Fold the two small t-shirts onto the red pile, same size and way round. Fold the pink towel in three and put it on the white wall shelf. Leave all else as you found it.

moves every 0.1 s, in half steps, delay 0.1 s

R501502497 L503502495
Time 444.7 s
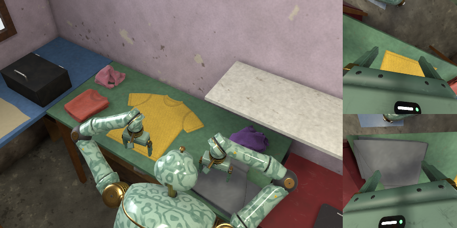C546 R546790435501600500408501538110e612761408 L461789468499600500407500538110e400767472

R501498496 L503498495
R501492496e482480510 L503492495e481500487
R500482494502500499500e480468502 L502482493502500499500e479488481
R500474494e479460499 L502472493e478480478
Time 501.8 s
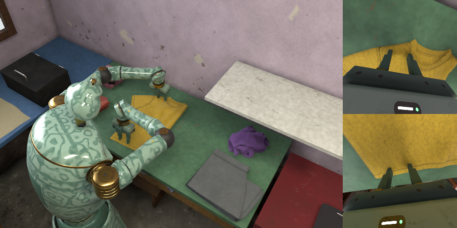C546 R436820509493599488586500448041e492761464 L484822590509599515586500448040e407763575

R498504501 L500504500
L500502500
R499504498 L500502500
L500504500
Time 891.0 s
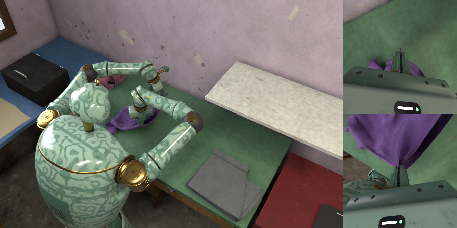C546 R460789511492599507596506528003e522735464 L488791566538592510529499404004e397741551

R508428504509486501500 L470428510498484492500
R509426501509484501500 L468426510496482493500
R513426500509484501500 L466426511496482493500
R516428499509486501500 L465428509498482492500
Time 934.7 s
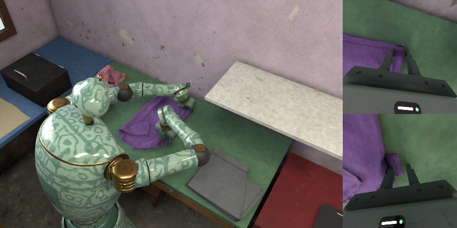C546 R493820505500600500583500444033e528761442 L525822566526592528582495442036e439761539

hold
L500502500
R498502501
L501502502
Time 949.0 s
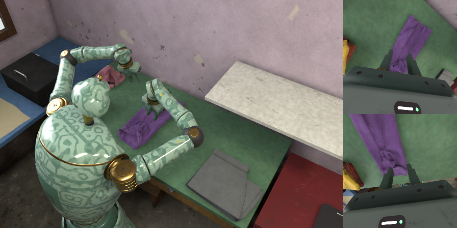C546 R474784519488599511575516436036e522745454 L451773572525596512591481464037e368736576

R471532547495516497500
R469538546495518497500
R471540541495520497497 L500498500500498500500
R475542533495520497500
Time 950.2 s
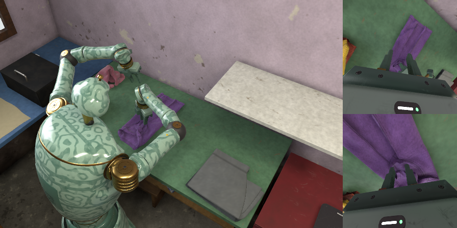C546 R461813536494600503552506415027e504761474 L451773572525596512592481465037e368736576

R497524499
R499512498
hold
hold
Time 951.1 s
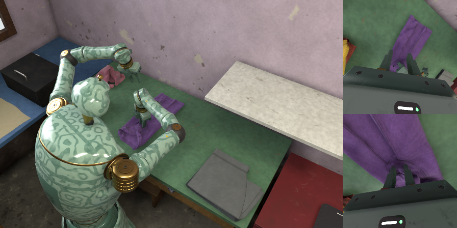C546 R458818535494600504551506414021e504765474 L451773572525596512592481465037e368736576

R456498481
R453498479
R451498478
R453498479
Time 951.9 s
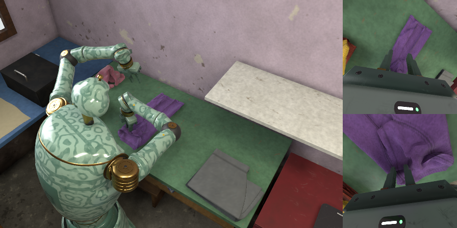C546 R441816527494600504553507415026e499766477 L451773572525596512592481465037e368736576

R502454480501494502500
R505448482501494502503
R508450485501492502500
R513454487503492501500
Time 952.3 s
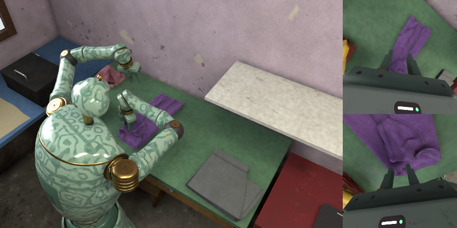C546 R441807523493600506556509418033e503761475 L451773572525596512592481465037e368736576

R517460488503492501500
R520468491501492502500
R524470490501492502500
R528472489502492499503
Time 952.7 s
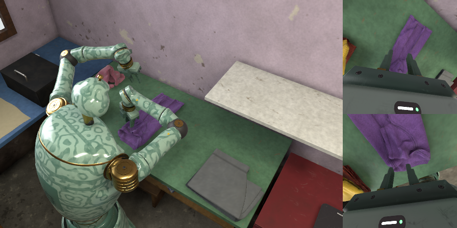C546 R445798520491599507561511422033e507755473 L451773572525596512592481465037e368736576

R532472488502492499500
R536472486503492501500
R540476487501490502500e527494472
R544480488500490500500
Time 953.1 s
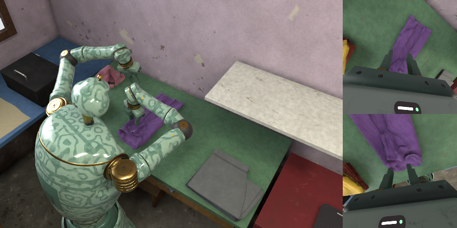C546 R452792518490599508566513426036e512751467 L451773572525596512592481465037e368736576

R542482488502492499500
R537486490502494499500
R529490493500496500500
R522494495500498500500
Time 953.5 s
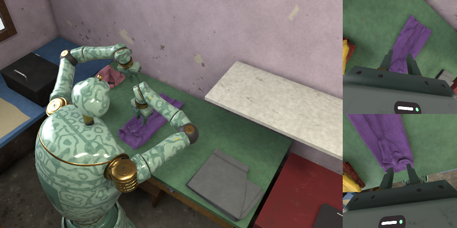C546 R461788515489599508571514431036e518750461 L451773572525596512592481465037e368736576

R510496499
R502498499
hold
hold
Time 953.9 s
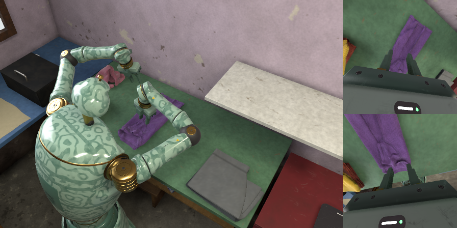C546 R464788515489599508571514431036e519749459 L451773572525596512592481465037e368736576

B498501505
B491503519
B482505536
B477507547
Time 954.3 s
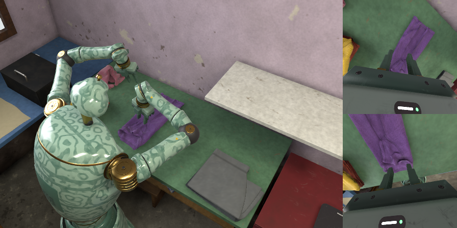C546 R459788517488599508574514434036e517749461 L444773573524596513593481469037e363736574

B478507545
B484505533
B493502515
hold
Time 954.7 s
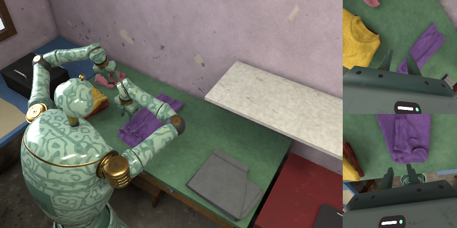C546 R440788520488599506581513443036e504749472 L419773574523596516596480480037e337736565

hold
hold
hold
hold
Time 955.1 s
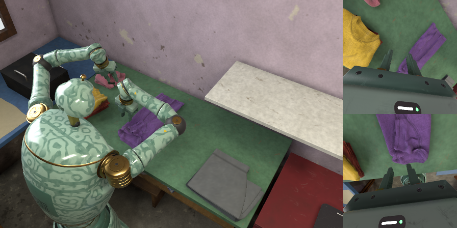C546 R441788520488599506581514443036e504749473 L420773574523596516596481480037e337736564

hold
R503500495500506500500 L501504491498496501500
R503502491498514501500 L502508480496490501500
R508506487497522503500 L505514469494484500500
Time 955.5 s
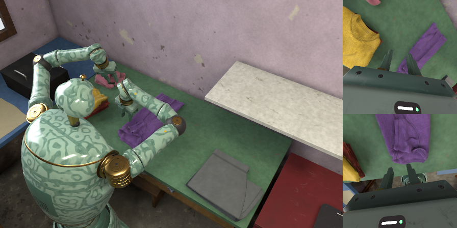C546 R442788519488599507579513440036e504749472 L420773573522596515597481482037e337736564

R510508484497528503500 L507520462492480501500
R510508484497532503500 L507522458490478501500
R512508484496532501500 L507520458490478501500
R512508484496530501500 L507520458490478501500
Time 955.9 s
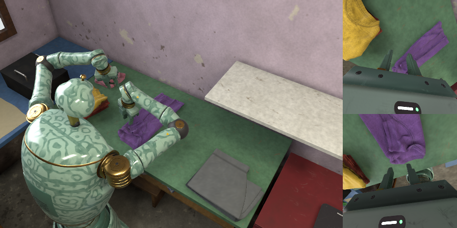C546 R444790516487599507564513424036e507752470 L421778564519597513598481499037e340738565

R512508484497530503500 L507522458490478501500
R511508482497530503500 L509522457490478503500
R509508482497530503503 L509522457490478503500
R510506484496532501500 L507520458492478501500
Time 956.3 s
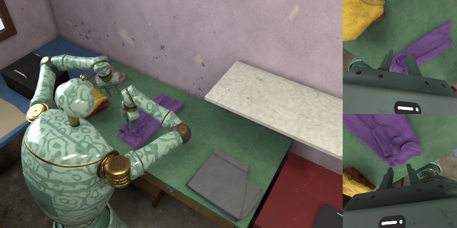C546 R447792512487599507544512411037e510756467 L423783555516598509597483517037e344740566

R510508484496532501500 L507520458492478501500
R512508484497530503500 L507522458490480501500
R511508482497530503500 L509522457490480501500
R512508484497530503500 L507520458490478501500
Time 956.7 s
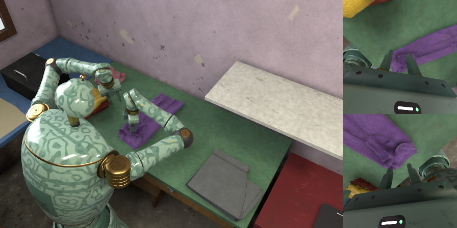C546 R449794509487599508521511403039e512759464 L425788546514599505593485534037e349743567

R510508484494530502500 L507520458490478501500
R509508482494532502500 L507522458490478501500
R512508484497532503500 L508522460492478501500
R512508484497530503500 L509520457492478501500
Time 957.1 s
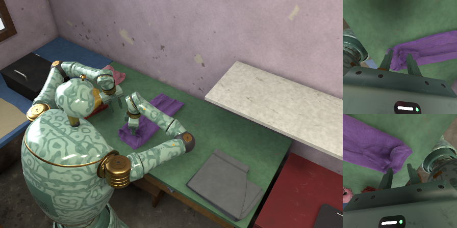C546 R452796506487599508496508400039e514763460 L427793537513599500585489551037e355748568

R512508484496530501500 L509520457490478501500
R512508484496530501500 L507522458490478501500
R509508482497530503500 L508522460490480501500
R510506484497528503500 L507518462492482501500
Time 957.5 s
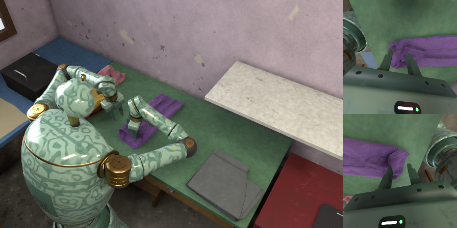C546 R454798502487599508473505404039e516766456 L429798527513599495575494565037e361753568

R508506487496524501500 L506516467494484500503
R505504490498518501500 L505512475494488500500
R502502493498512501500 L503508484496492501500
R501500497 L501502491498496501500
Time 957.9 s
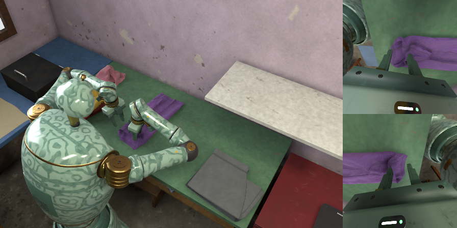C546 R456799500487599509457502410039e517769453 L431801521513599492568497574040e365758567

hold
hold
hold
R497510499501502502500 L499510498500498500500
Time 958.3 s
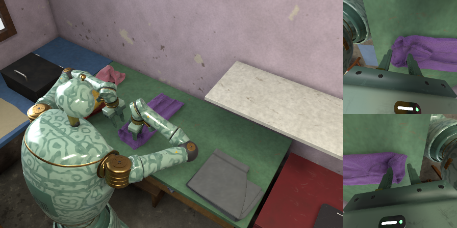C546 R456799500487599508456502410039e517769453 L431801520513599491567498574040e366758567

R497524497499504503505 L499522498499494503503
R496536495496508501500 L500536500497492503500
R494544494494510502500 L501544502495490504503
R494548494495510504500 L498548501495490504500
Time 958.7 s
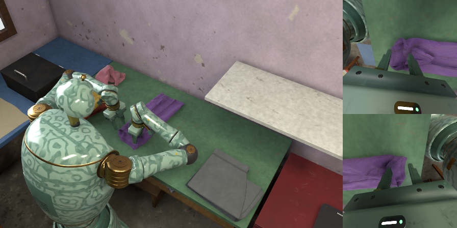C546 R456805499486599507452500412044e517772452 L431807520511599490563501577046e366762567

R494548496495508504504 L500548500495490504500
R494544496495508504500 L499544498495492504500
R494536496497508503500 L500536500496492501503
R497528497498506501500 L500526500498494501500
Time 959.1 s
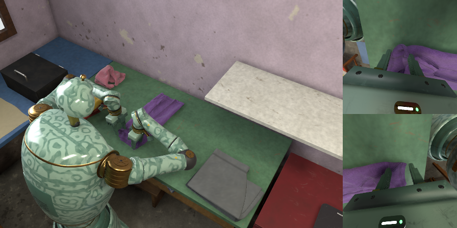C546 R454816498484599504447495416048e516780450 L431817520509599486558506581049e365769566

R497518499498504501500 L499518498498496501500
R499508498 L499510498
R499502498
hold
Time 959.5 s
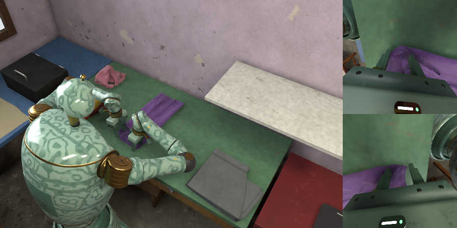C546 R454819498483599503444493417048e515783448 L431821520510598486555507583049e364772565

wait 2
R500500500 L500500500
L500502500
R499502498 L499502498
L499502498
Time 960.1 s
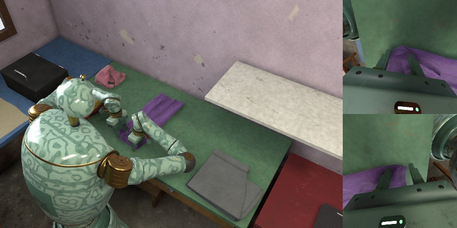C546 R454819498483599503444493417048e515783448 L431821520510598486555507583049e364772565

hold
R498500501
R498502501 L499502498
R500502500500500500494 L499502498501500502490
R501500502 L500502500501500502490
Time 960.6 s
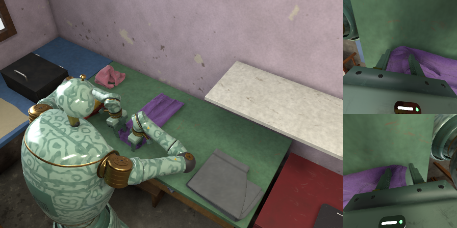C546 R454820498483599504444494417048e515783448 L431821520510599486555506583049e364773565

R501500504500500500488 L503502503500500500490
R501500504 L503502503
R503500503500500500493 L503502503500500500490
R503500503 L503502503
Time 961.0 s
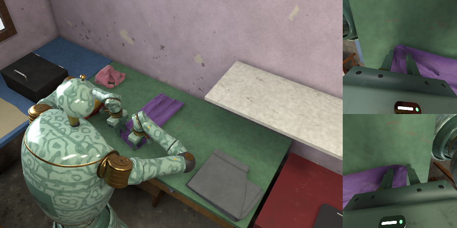C546 R454820499483599503444493417036e515783449 L431822521509599486555506583033e365772565

R503500503500500500493 L501502504498500501493
R504500505 L502502506
R502502506500500500490 L502502506500500500493
R501502504500500500490 L504504505
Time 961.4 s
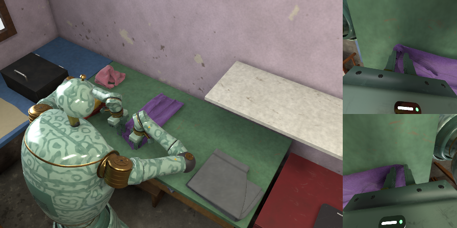C546 R455820500483599503444493417022e515783449 L432822522509599486556507583020e364772565

R503502503500500500494 L503504503500500500493
R504502505500500500494 L504502505500500500493
R504502505 L504502507
hold
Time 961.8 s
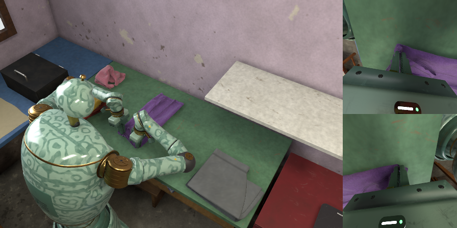C546 R456821501483599503444493417004e515783449 L433822523509599486556507583004e365772565

R501502502 L501504502
R501502502
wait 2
R501490502504498499500 L501492502502502499500
R503478501505496496500 L501480504503504497500
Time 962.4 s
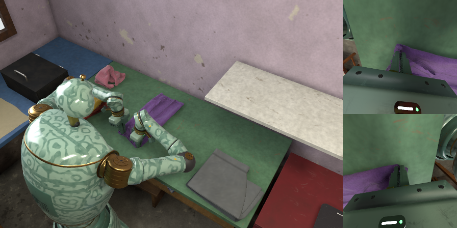C546 R456821501483598503444493417004e515783449 L433822523509599486556507583004e365772565

R505464503507494496500 L502466506506506494500
R506454504507492496500 L502456506508506493500
R507450508507494496500 L504452507509506495500
R508452512509496495500 L508454510507506496500
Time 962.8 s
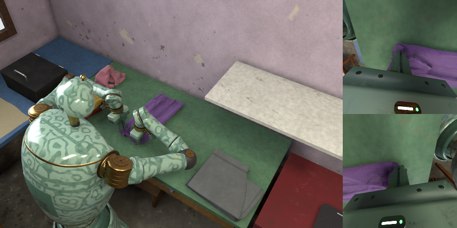C546 R457813502486599507448499415004e516778450 L434815524512599490559501581004e365768566

R511454513508496493500 L511456513507504496500
R512456517506498494500 L509456516507500496500
R516456522507500496500 L512456519509500495500
R517460526507500496500 L516458524508500493500
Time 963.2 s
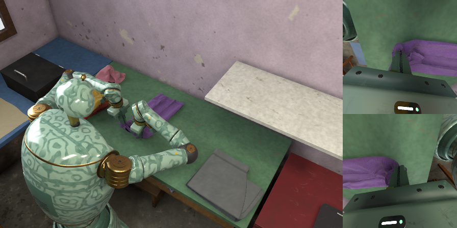C546 R459803505490599513450506413004e517771452 L436805527515599495561495579004e366761567

R517464526507500496500 L516462524507500496500
R516470524507500496500 L513470521505500496500
R512476519 L512478517503500497500
R509484514503500497500 L508484512503500497500
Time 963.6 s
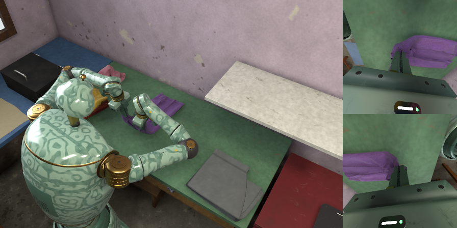C546 R463795511493598518451512414004e517765454 L439797533519598500561488578004e366755567

R504492507 L504490505
hold
hold
hold
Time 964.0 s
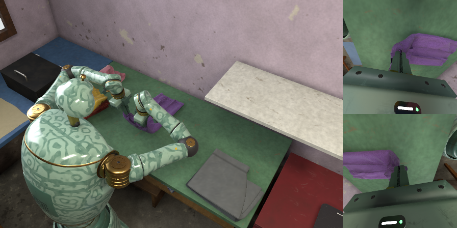C546 R464793513494598519451514414004e517763455 L440795535520598501561487578004e366754567

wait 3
L500500500
hold
L499500498
hold
R500498500 L500498500
R507492508502500499500 L504492507502500499500
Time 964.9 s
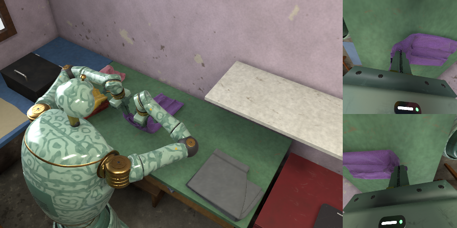C546 R464793513494598519451514414004e517763455 L440795534520598501561487578004e367754567

R514486518503500497500 L509484516504500499500
R521478531507500496500 L517478526507500496500
R528474539509500495500 L523474532508500493500
R531476543508500493500 L526474536508500493500
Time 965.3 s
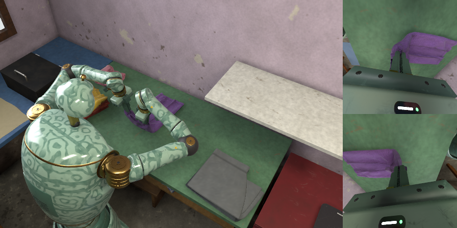C546 R467790517495597522451517414004e517761455 L443792538521598504561483578004e367752567

R531480545508502493500 L526478536509500495500
R531482545508502493500 L524482536509500495500
R531486543509500495500 L524484536511500494500
R529488543511500494500 L524488536510500492500
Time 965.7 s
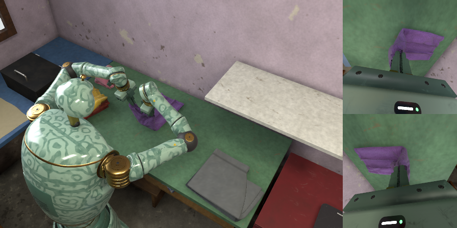C546 R474786527500596527451524416004e516757458 L449788546525596510560476576004e368748566

R529490543510500492500 L525492538508500493500
R531496545508500493500 L525496538509500495500
R531500543509500495500 L524498536509500495500
R531504545509500495500 L527502538508500493500
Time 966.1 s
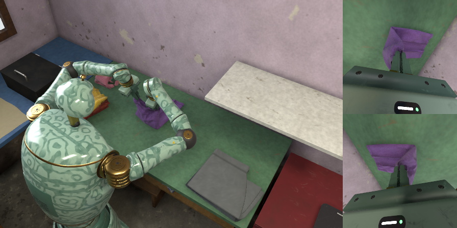C546 R481784537504594534453531418004e515756460 L454786555529594516559469575004e370747566

R531508545508500493500 L526508540508500493500
R532512546508500493500 L526512542508500493500
R532514546509500495500 L528514539508498493500
R531516543511500494500 L527516538509500495500
